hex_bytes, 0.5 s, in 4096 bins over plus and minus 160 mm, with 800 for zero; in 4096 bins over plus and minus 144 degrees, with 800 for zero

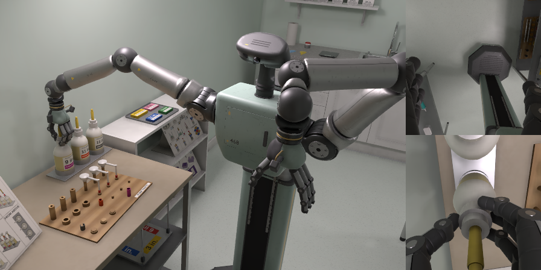R -601 763 1457, -1 100 -1, 93 1 -37, 35, tips 0 -25 145, 23 15 145, 0 28 147, -23 17 146. L 218 520 758, 0 100 0, -83 0 56, 126, tips 0 76 145, 23 -74 147, 0 -74 147, -23 -74 147. Base. Camera 940, 2 44 90, 100 -5 0

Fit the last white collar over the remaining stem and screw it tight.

81080F7FC80180AB83D6E80083F7E28007E77FF8007CF7F48007D67F6800800800800800800000800800800800800800800800800800800800800800800
